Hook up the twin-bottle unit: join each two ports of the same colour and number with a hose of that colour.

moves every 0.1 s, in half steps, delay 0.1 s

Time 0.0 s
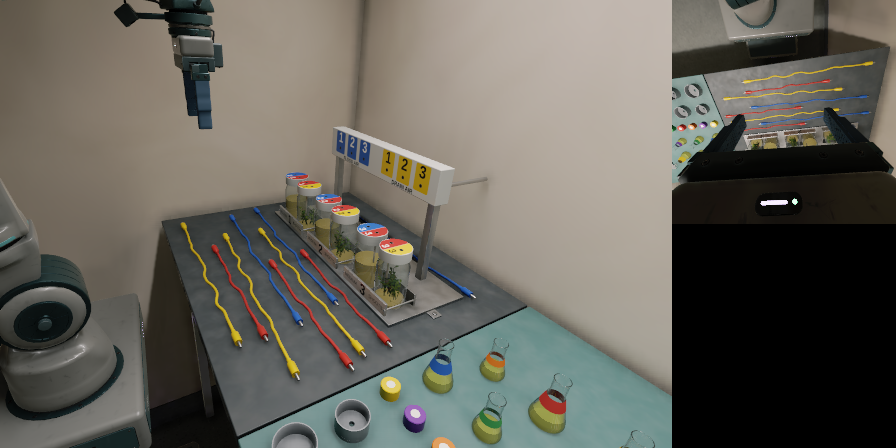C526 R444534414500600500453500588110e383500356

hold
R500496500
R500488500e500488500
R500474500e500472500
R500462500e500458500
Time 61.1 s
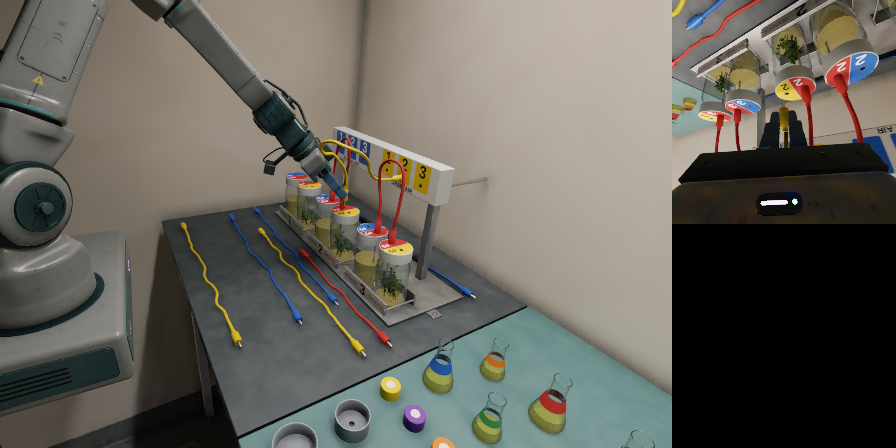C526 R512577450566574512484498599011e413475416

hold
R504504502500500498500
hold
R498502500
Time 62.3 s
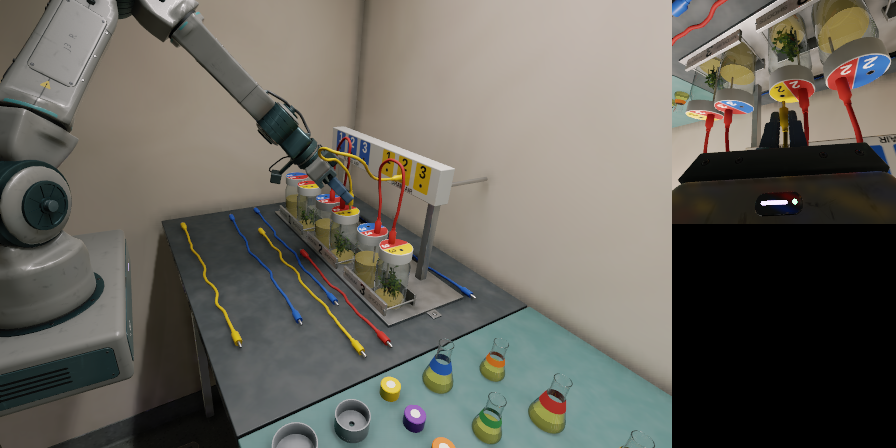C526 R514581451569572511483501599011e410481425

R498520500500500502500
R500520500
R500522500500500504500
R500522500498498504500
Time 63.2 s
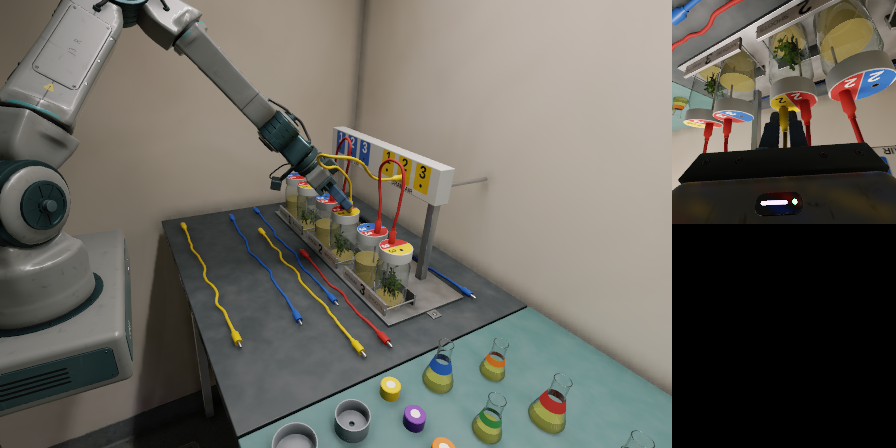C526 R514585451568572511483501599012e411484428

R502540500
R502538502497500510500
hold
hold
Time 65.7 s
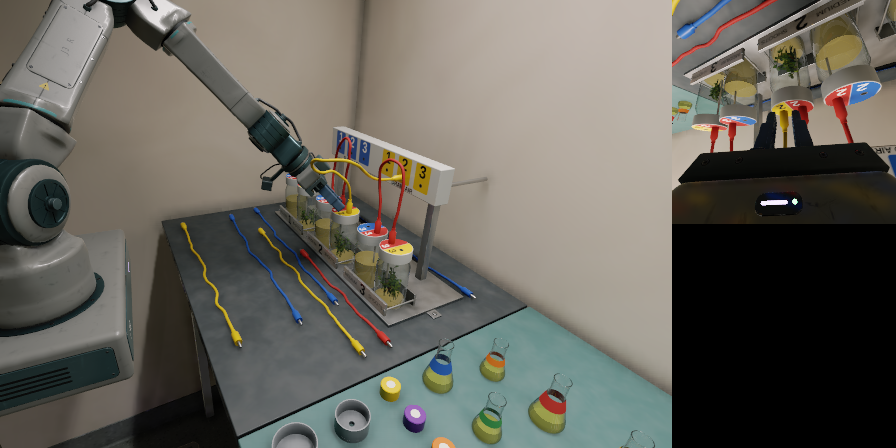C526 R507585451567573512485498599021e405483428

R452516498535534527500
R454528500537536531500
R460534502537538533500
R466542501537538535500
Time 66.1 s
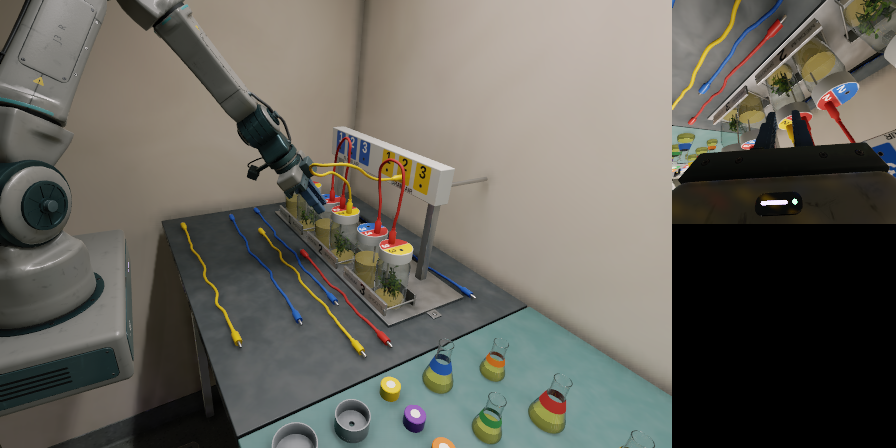C526 R497587450557581515510475596021e411475417

R468544503535536537500
R472544503536536539500
R476544502534536541500
R480546502532534541500
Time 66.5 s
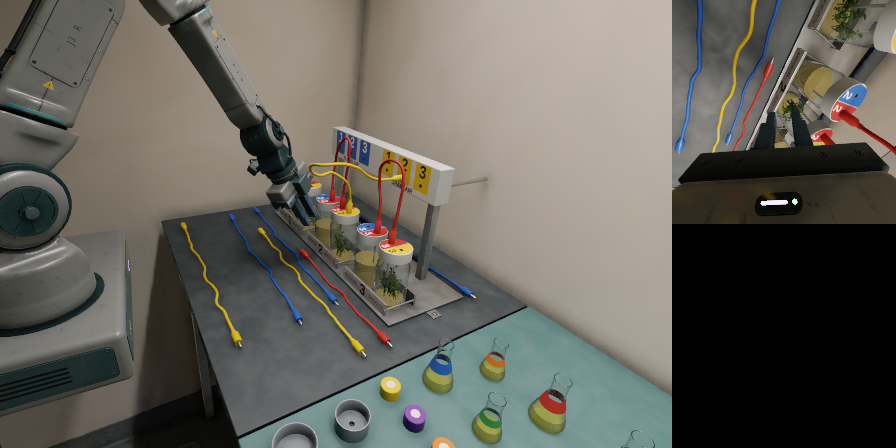C526 R490597451538589525547458578021e431474403

R482544504530532539500
R486538503525528536500
R490532503521522530500
R496528500514516523500
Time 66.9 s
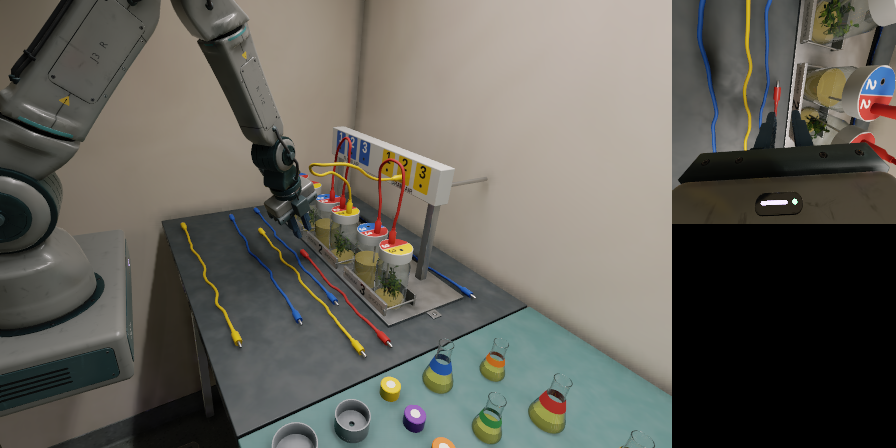C526 R487605451521591535572461557021e449479390

R498524498510512517500
R498514500505506510500
hold
hold
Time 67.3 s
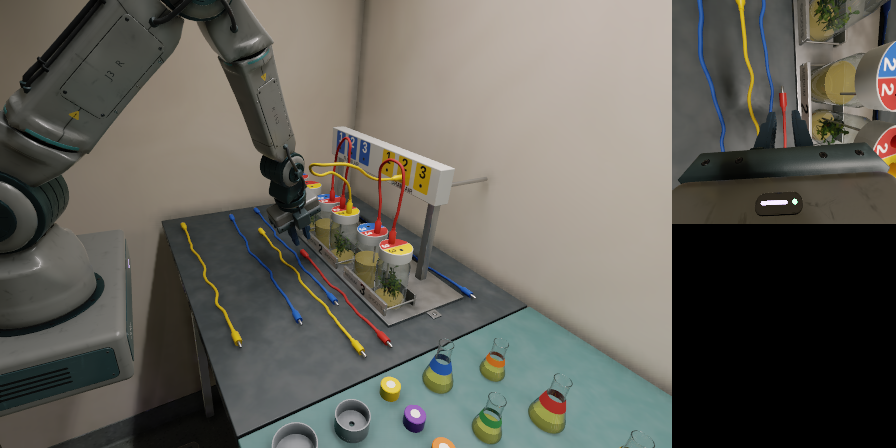C526 R487609451514591539580466549021e455482386

hold
R503518510500502500500
R506536520
R506552528500502500500
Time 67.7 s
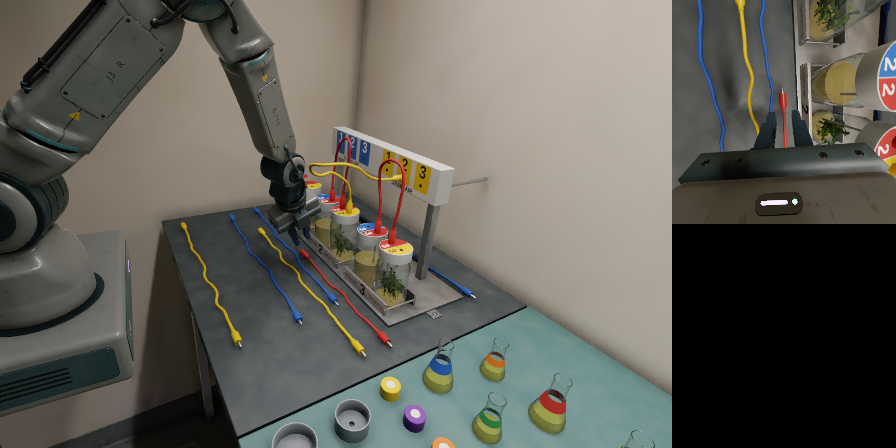C526 R487611452514591539580466549021e457485389

R508552527500502498500
R508544521
R505532514500502500500
R500516504502500504500
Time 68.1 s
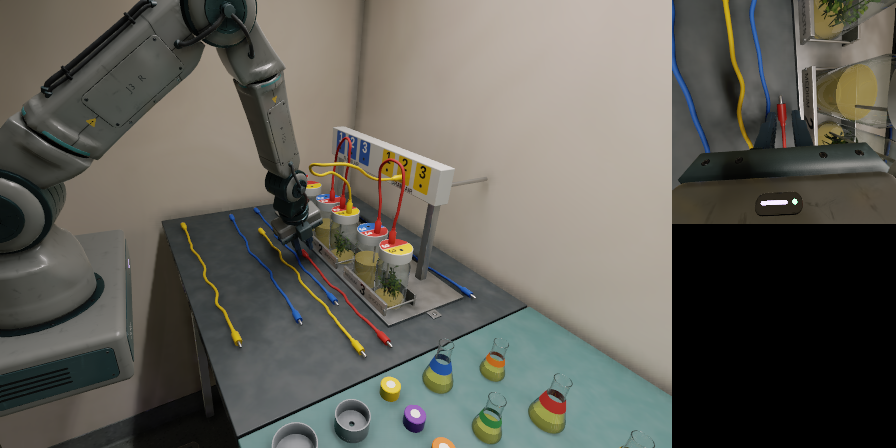C526 R488620457515591539581466548021e460490396

R496504498505498508500
R491504495509496511500
R487502491511496513500
R483502487514494519500
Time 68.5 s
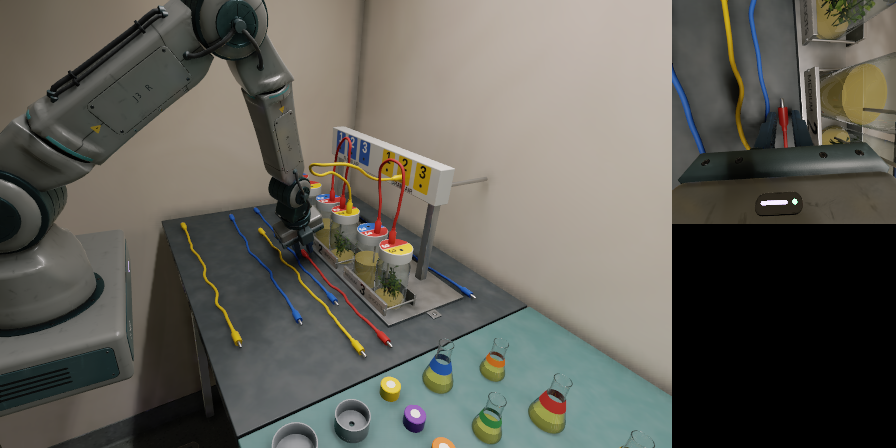C526 R488622458511590542582468548021e465494391

R481502488516494523500
R479502486520492526500e567572371
R476500484520492526500e560588366
R476500484520492526500e549596375
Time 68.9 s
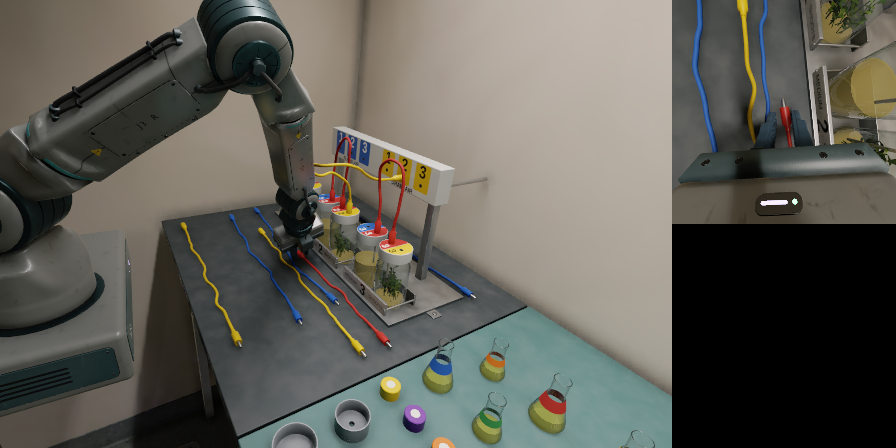C526 R484622455494584554584475548021e479508364

R479500486518492524500e534594392
R483500489516494523500
R487500491514494519500
R489500493511496513500
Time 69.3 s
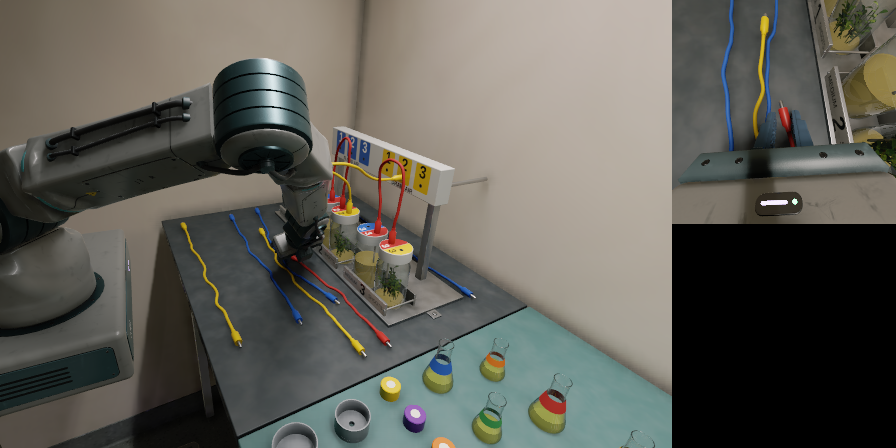C526 R480622452478575563585484549021e485525346

R491500495509498509500
hold
hold
hold
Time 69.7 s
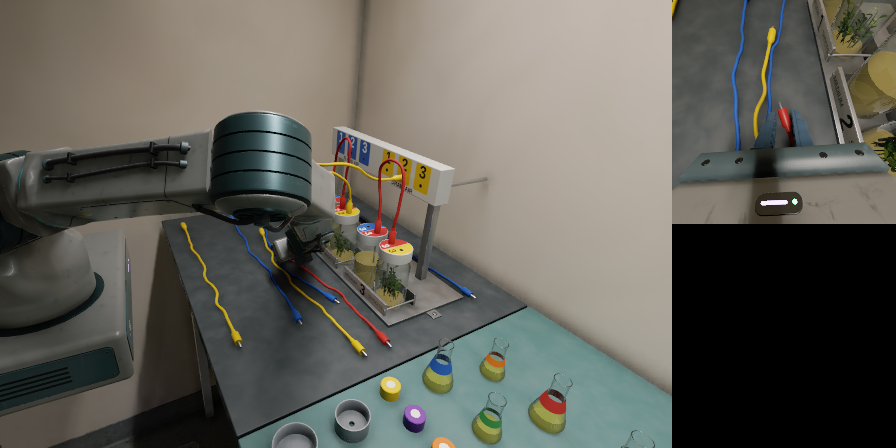C526 R479622451473570566586486550021e485530341

hold
hold
R500500500500500500479
hold
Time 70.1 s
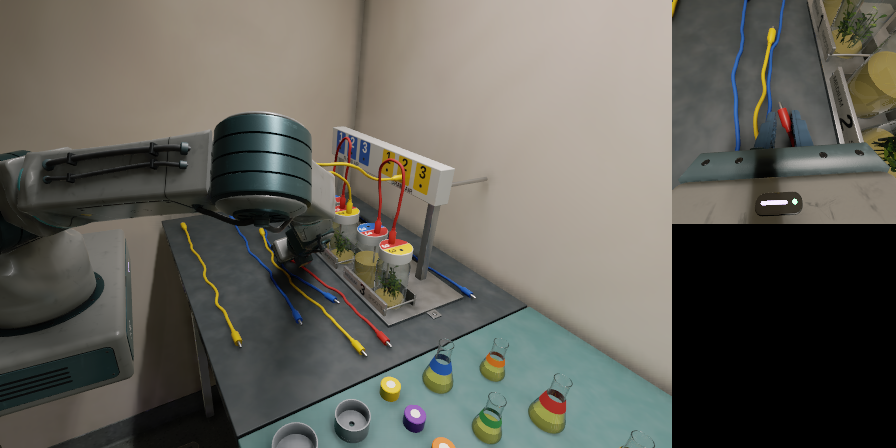C526 R479622451473570566586486550018e485530342

hold
hold
hold
hold
R500488500500500498500
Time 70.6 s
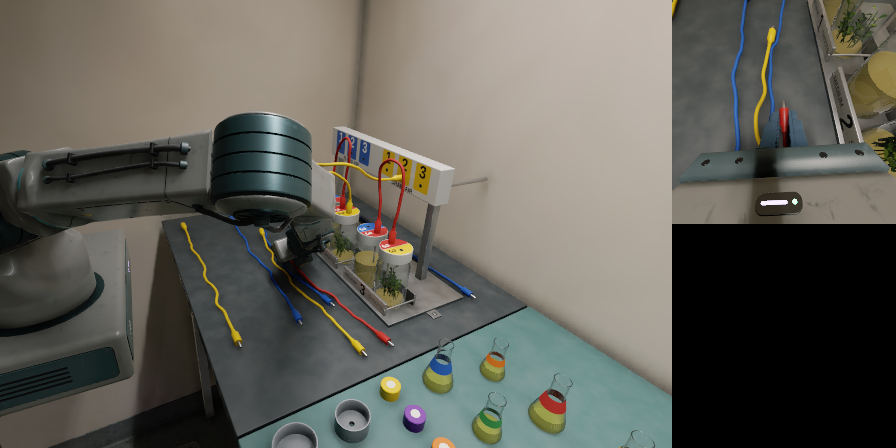C526 R479622452473570566585486550012e485530342

R498478502497500492500
R493474509490502483500
R487478517484506473500
R482478526479508468500
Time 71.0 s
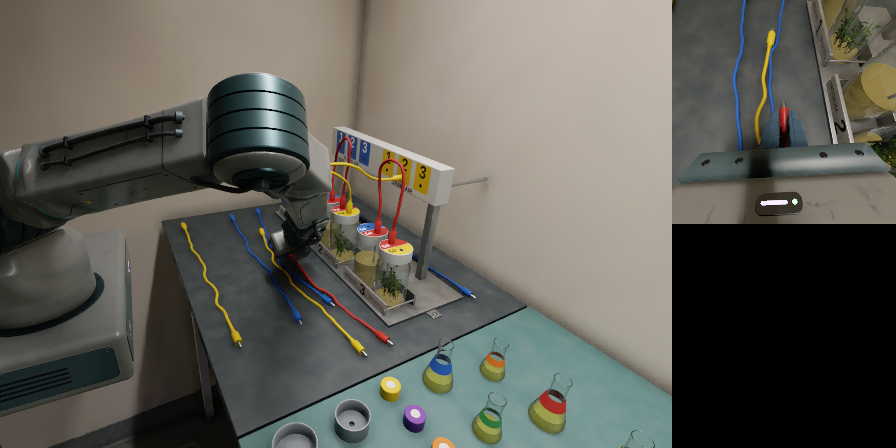C526 R478618453482576562585480549012e482515351

R481476530477508466500
R483474530477508466500
R486476527479508470500
R488478523482506474500
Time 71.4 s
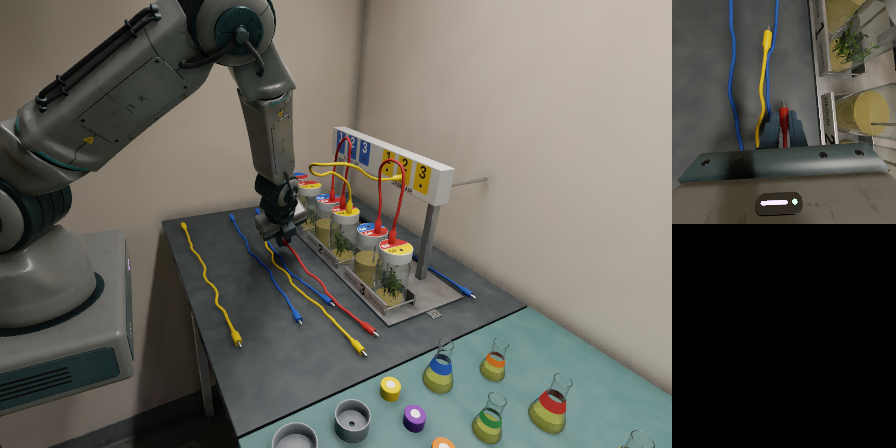C526 R474614458502585552582469549012e469493376

R488480521482506476500
R488482521484504475500
R488482521484502475500
R490482519482502478500
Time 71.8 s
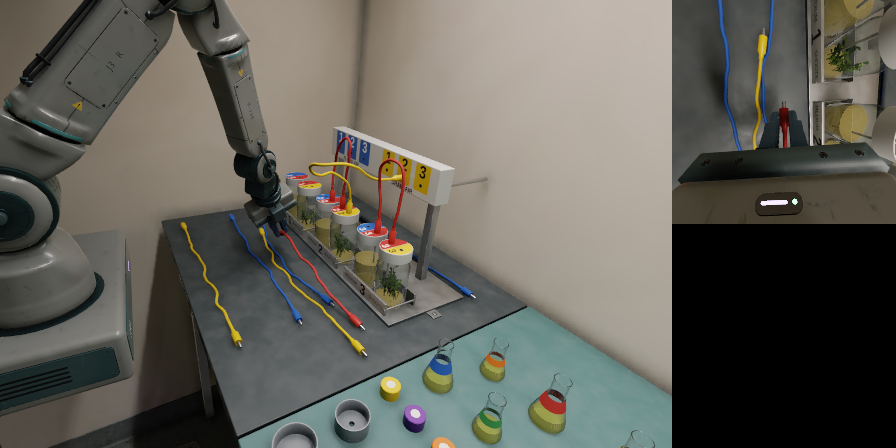C526 R472609463520589540577460550012e440479404

R490482519482502478500
R488482521484502477500
R488482521482500476500
R490480521480498474500
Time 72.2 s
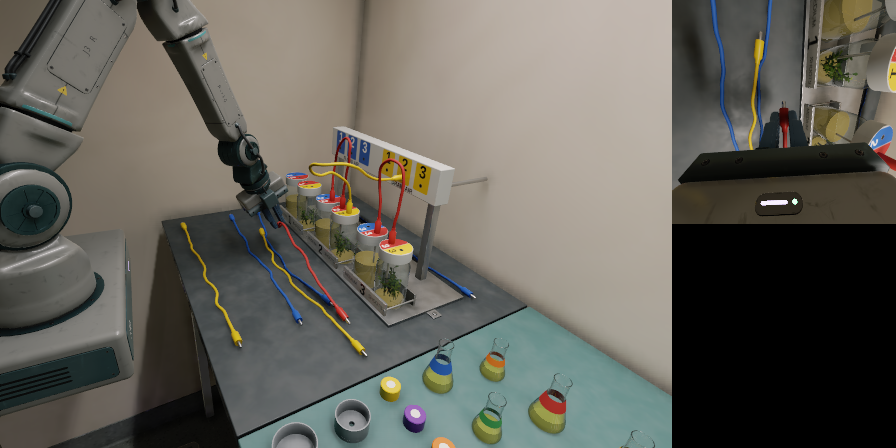C526 R470606467533589531572455553012e423478416

R490480523478496474500
R490478525475494472500
R491472531471490466500
R487462539465488463500e356564549
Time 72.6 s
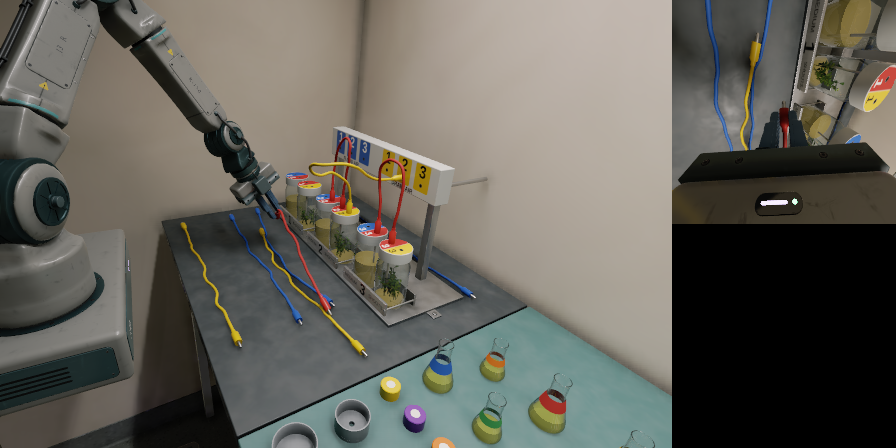C526 R468601472548586519561452563012e397482428

R486456545458482460500e371570540
R492454547456478462500e398568531
R501452552457474466500e430558526
R507450558457472472500e464544521
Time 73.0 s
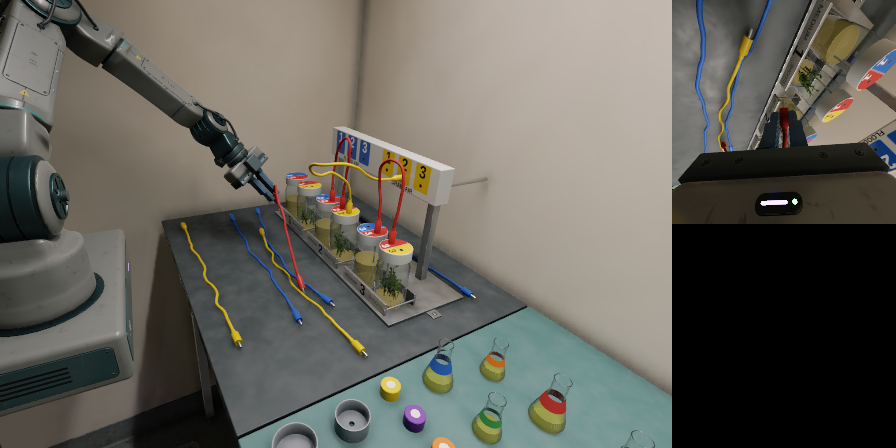C526 R466592481568573505539459582012e372494436

R522450568460468478500e498528520
R535452575462466483500e528516520
R543458580467468493500
R545466580472472501500
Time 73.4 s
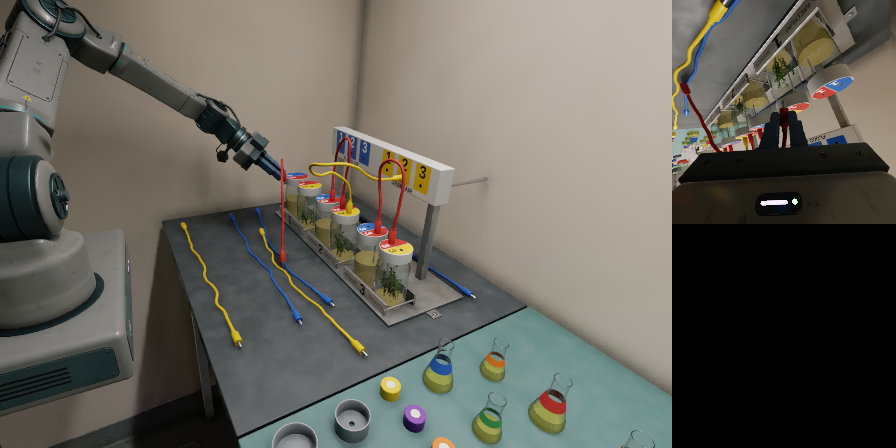C526 R472581497577563502511483598012e373501441

R541476573476478506500
R531488557479484508500
R518500539485490507500
R510510523490494505500
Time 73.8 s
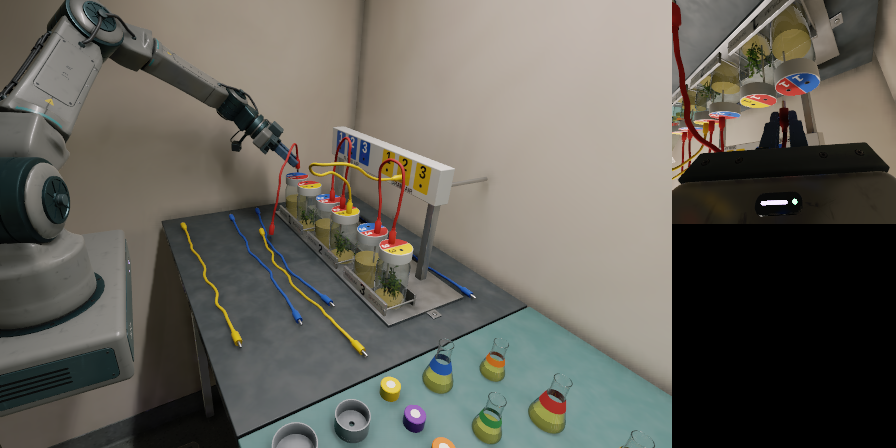C526 R478578510574567501500498600012e388502444

R503510510
hold
hold
hold
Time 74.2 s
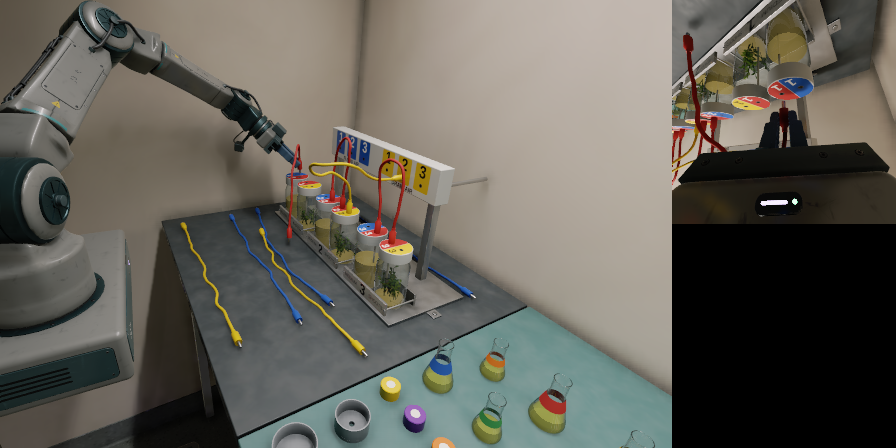C526 R479580511573568501499500600012e389504445

hold
hold
hold
hold
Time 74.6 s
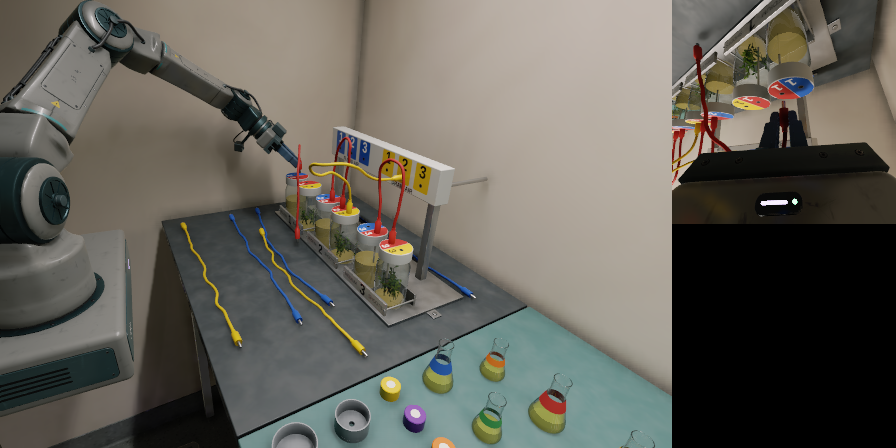C526 R479579511573568501499500600012e389504445

R502508500498500500500
R502516500496500500500
R502520500496500500500
R500518500
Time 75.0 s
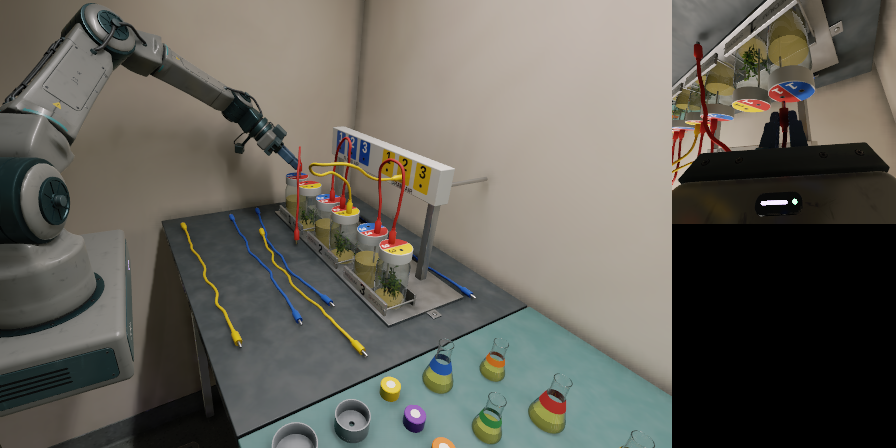C526 R479582511573568500499501600012e389505446

R500518498
R500520498500500502500
R502526500498500504500
R502524500499500506500
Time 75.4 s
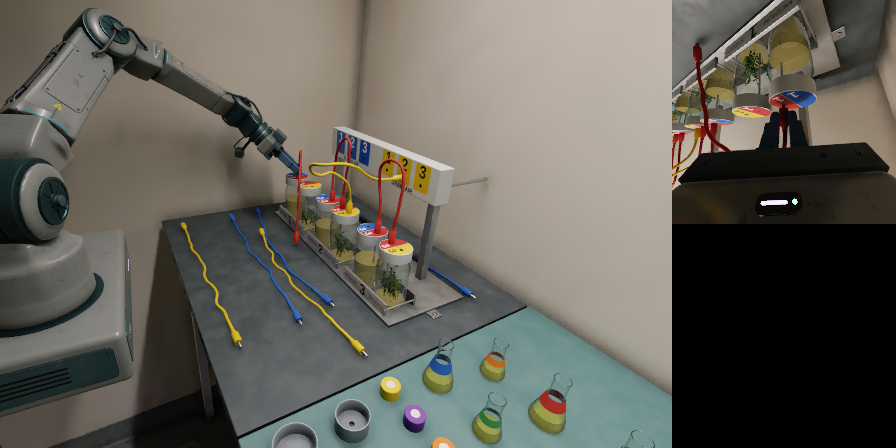C526 R479584511573568500499502600012e390507447

R502522500
hold
hold
hold
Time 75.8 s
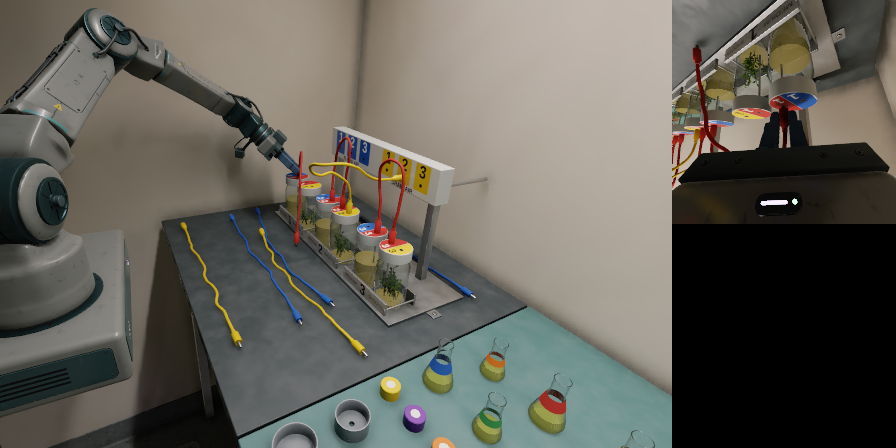C526 R479585511573569500499502600012e390507447

R502534500499500508500
R504546500499500512500
R504550502499500512500
R502544502
hold
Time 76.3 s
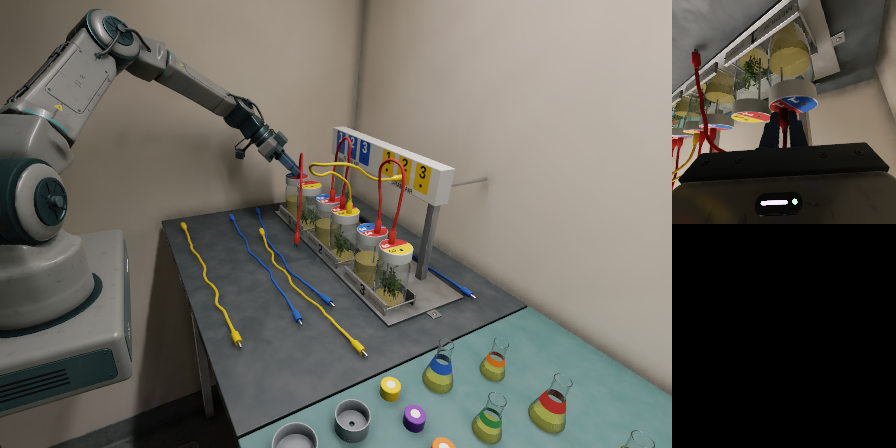C526 R479586511571570500499501600012e391507448

hold
R504540500
hold
R504540500497500510500
hold
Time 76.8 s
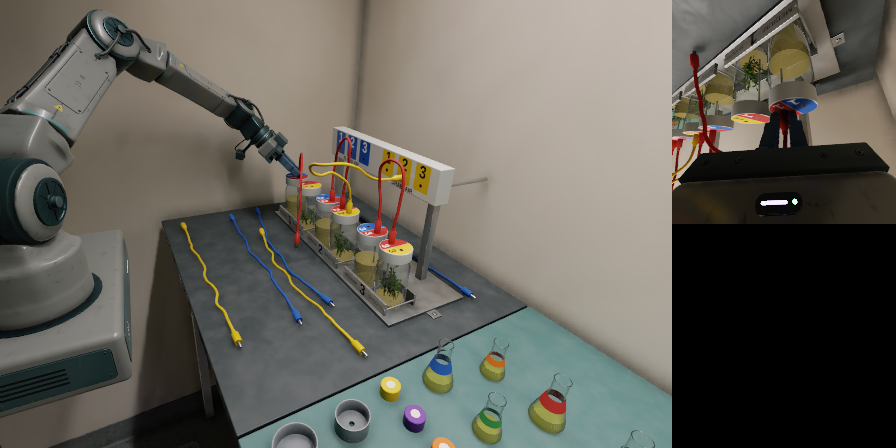C526 R479587511571570501498501600012e391507448

hold
R502524500498500502500
R500512500498500496500
R500502500497500494500
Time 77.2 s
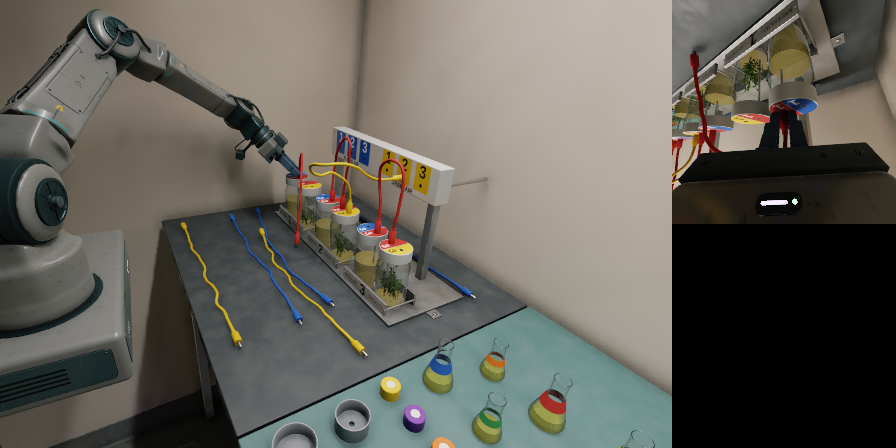C526 R479587511572570501498501600012e391507447

R500496500498500496500
R500494500
R500494500500500498500
hold
hold
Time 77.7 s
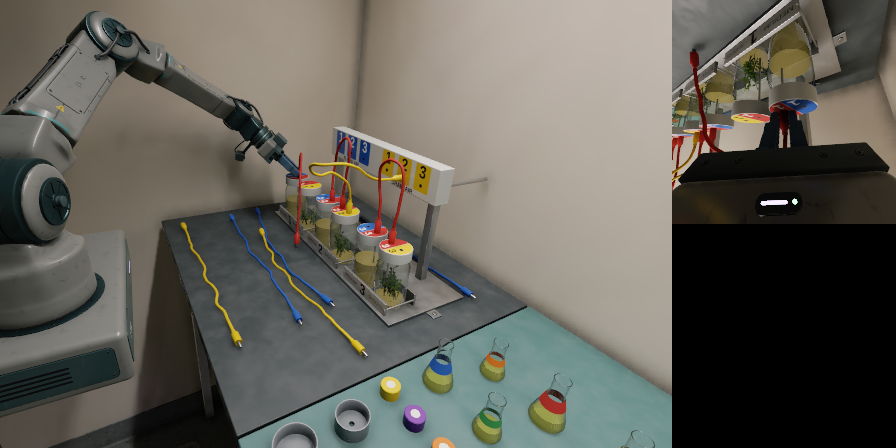C526 R479587511573568500499502600012e389508448

R500498500500500498510
R500500500500500500509
hold
hold
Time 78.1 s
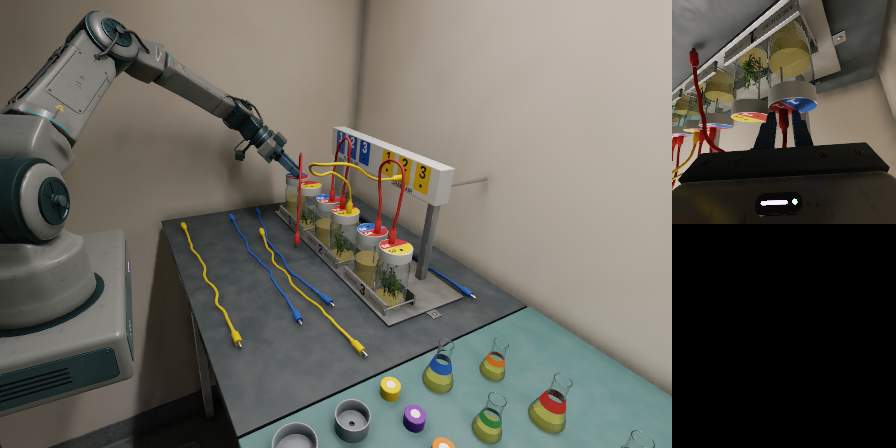C526 R479586511573569500499502600021e390508448

hold
hold
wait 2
R480496500
R463490495500498500500
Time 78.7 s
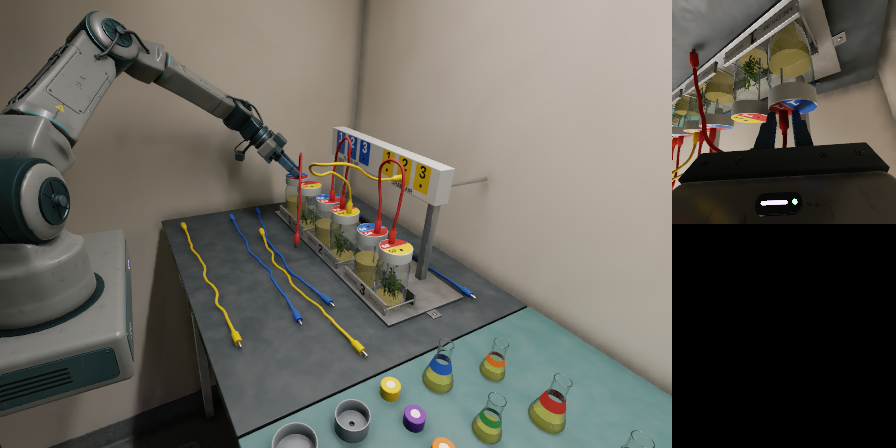C526 R479587511573568500499502600021e389507448

R456480476500488504500
R464476453499478508500
R475486424497468510500
R484508407495462510500
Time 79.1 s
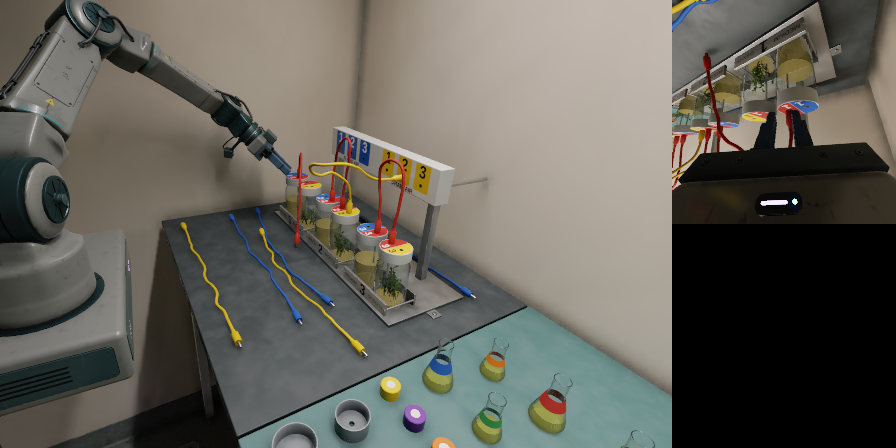C526 R471584507571570505491502600021e384499442

R493536400493460509500
R501556403489462507500
R510568407484466505500
R514572414484472505500
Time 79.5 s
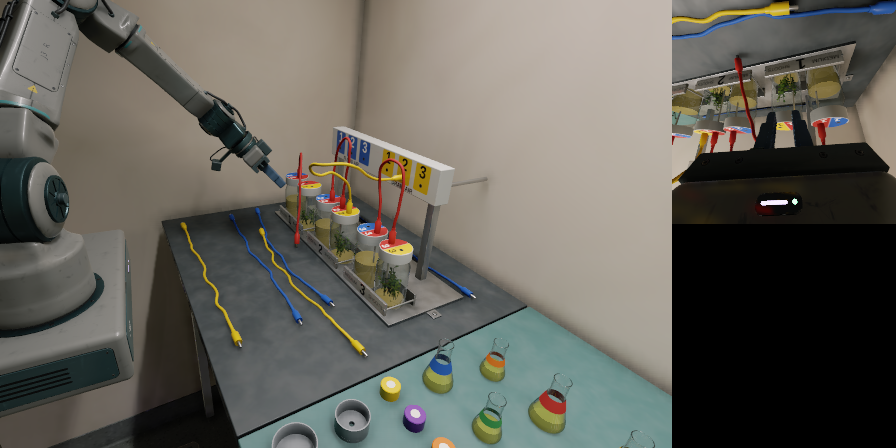C526 R470589487563575520464506593021e383488432

R517566422486478503500
R516556434488484501500
R511540449490488501500
R509528463
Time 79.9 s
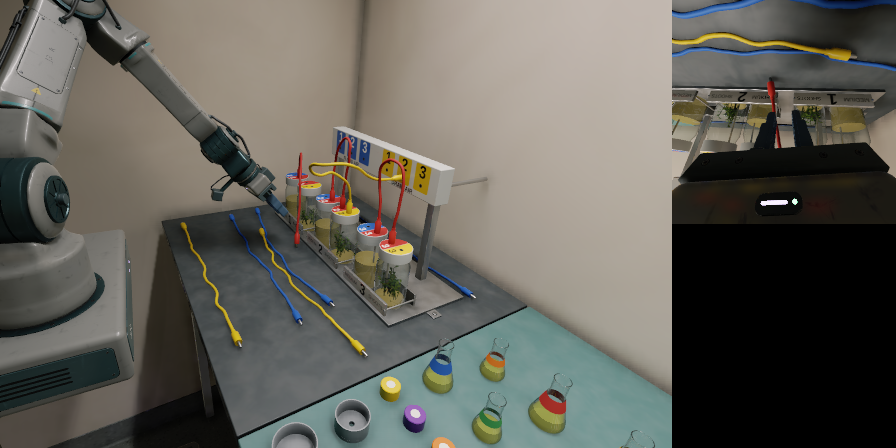C526 R473604470558579523447514584021e384492437

R506514479
R501504492500500500500
hold
hold
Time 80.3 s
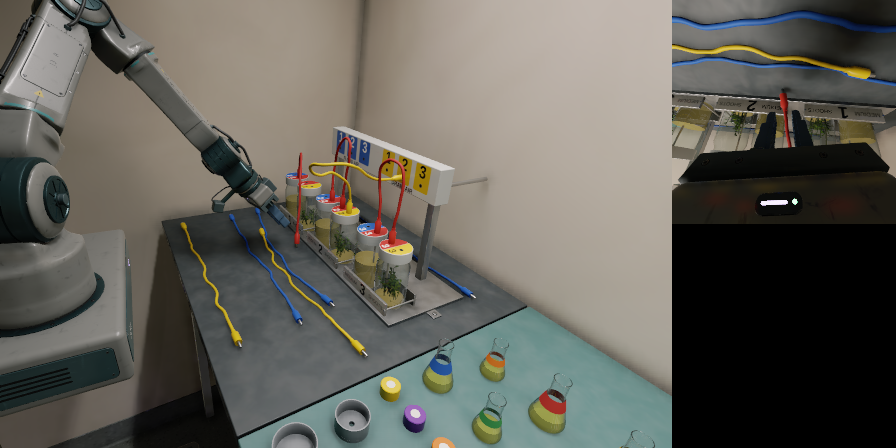C526 R474606467557579523446515583021e384494438

R510518505500500496505
R521536508497500492500
R531550513497500492500
R533548513499500494500e496576547
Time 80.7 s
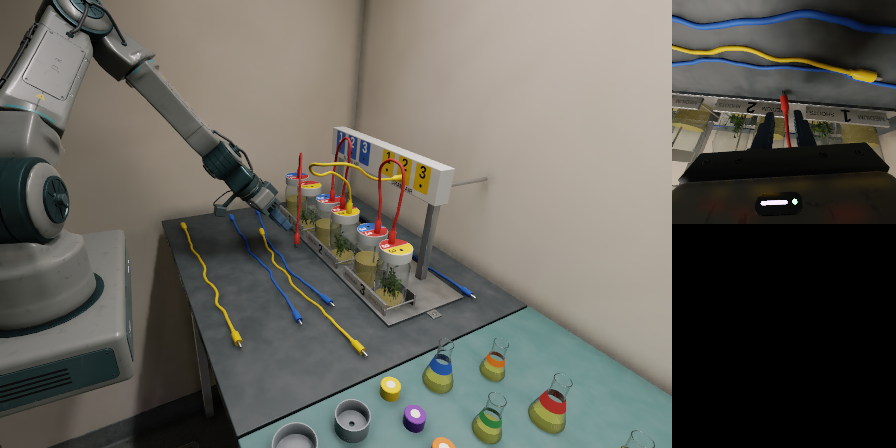C526 R476611468559577522446518582026e383503444

R531540509500500496500e503562536
R521528506e508538521
R512514505
hold
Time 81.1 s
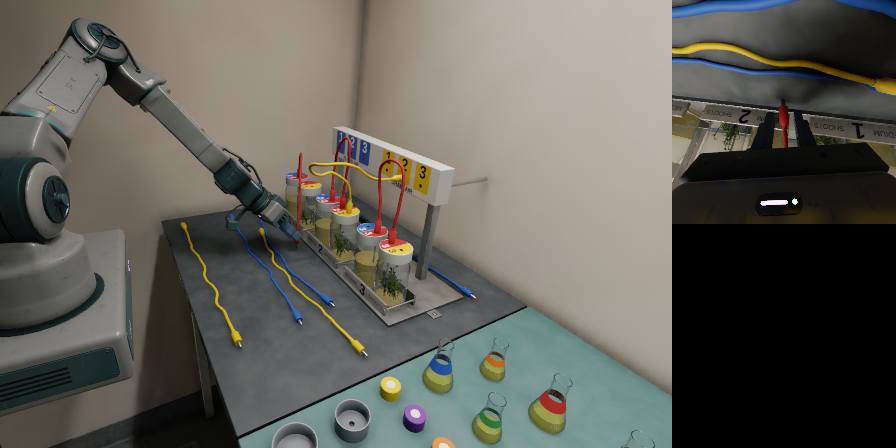C526 R481618470561576521447520582026e384511449

hold
hold
R500500498500500500474
hold
R500500500
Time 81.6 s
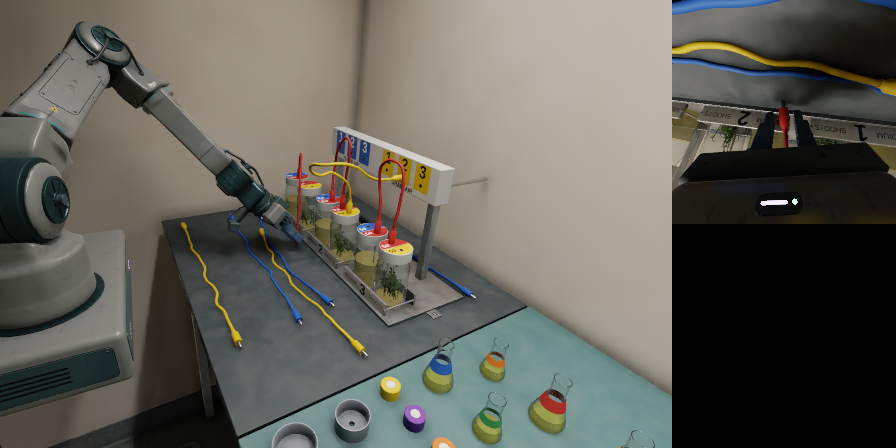C526 R482619470561576522447519582026e385512449

hold
hold
hold
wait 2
R501486506
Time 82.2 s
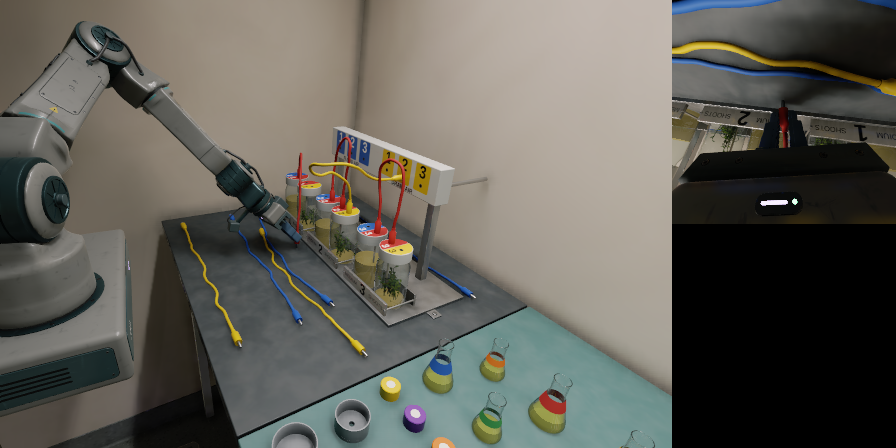C526 R482619470561576521447519582012e385512449

R499468512502498500500
R500448520
R500432526504498502500
R501414534506496501500
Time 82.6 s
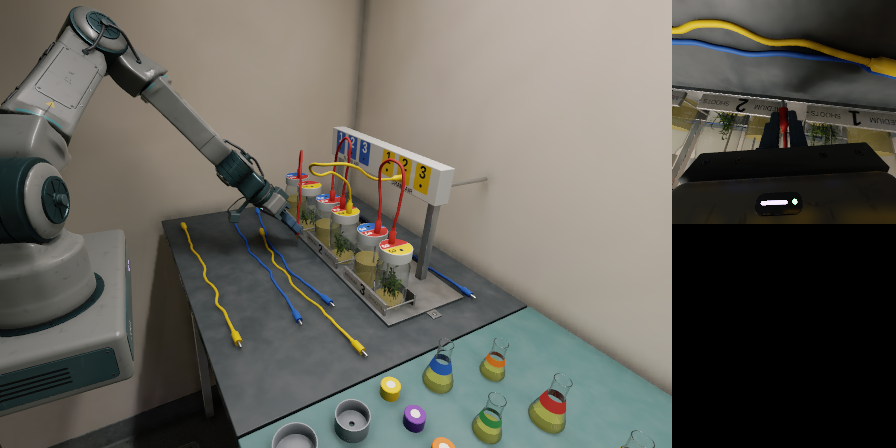C526 R482609474561576523446518582012e387502444

R501400538510494503500
R504390544512494503500
R509388551514492503500
R512404563516490503500
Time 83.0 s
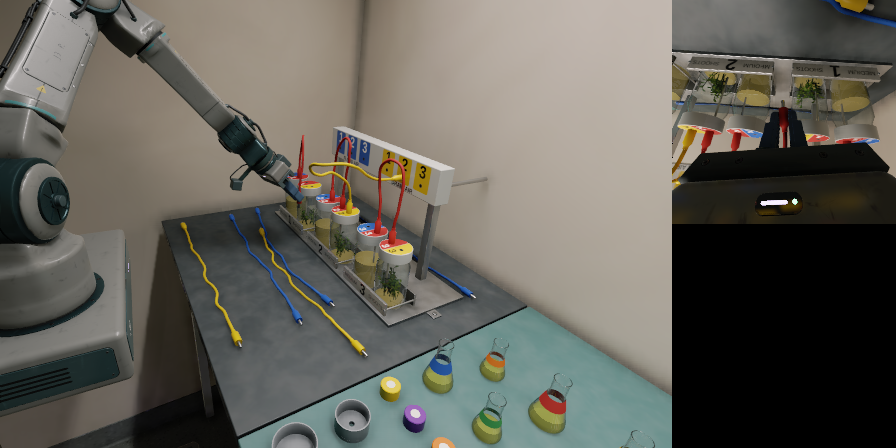C526 R482591481559575531443512581012e393488433

R515424573516490505500
R515456577514492503500
R516484569512494501500
R508512547
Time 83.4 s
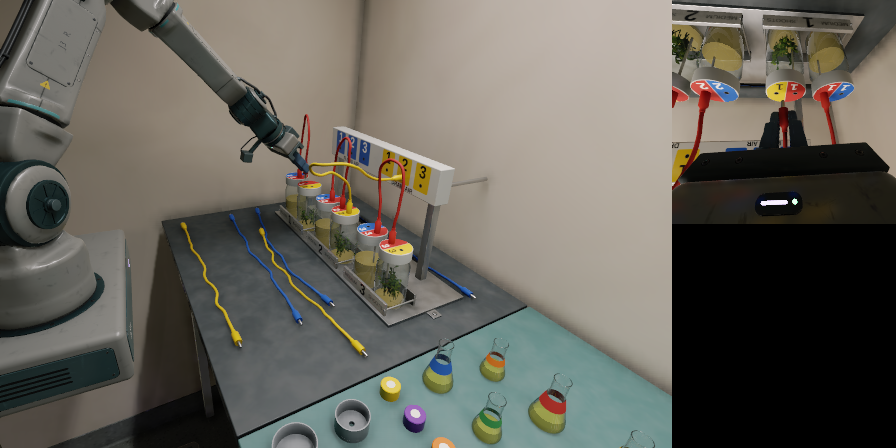C526 R485577495555572542438502578012e404479423

R504520526504498502500
R501514508
R500504502
hold
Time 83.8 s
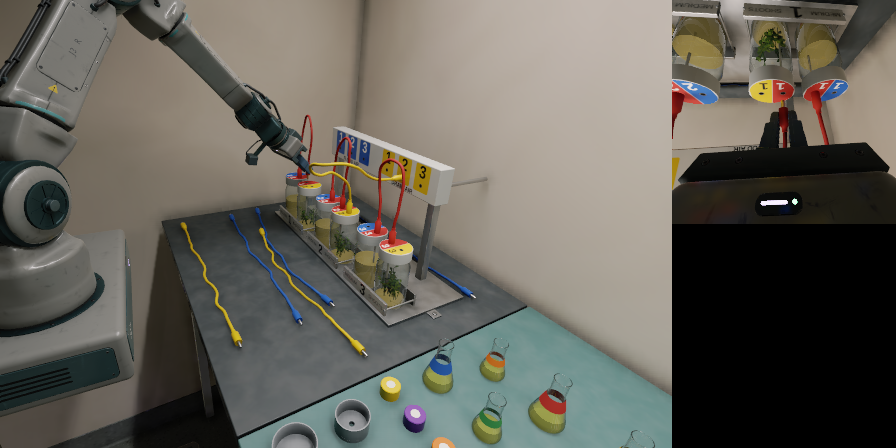C526 R486580500554572545437499577012e407482427

hold
R500506498
R498512498
R498516500
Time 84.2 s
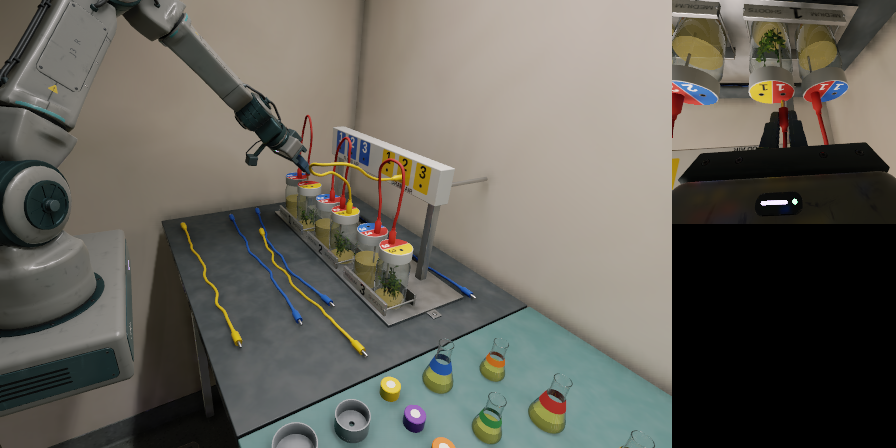C526 R486581500554572544437499577012e406482427

R500518502
R500518500498500500500
R500520500
R500524500
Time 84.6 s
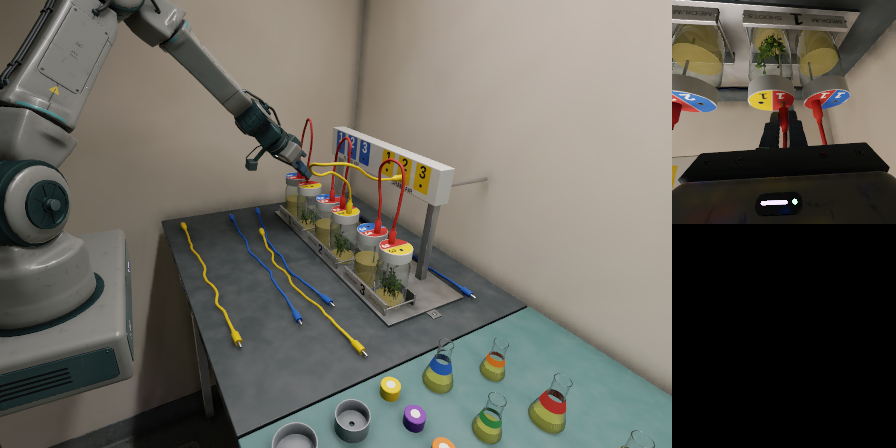C526 R486583500554572544437500577012e405484429

R500526500496500502500
R500522500
hold
hold
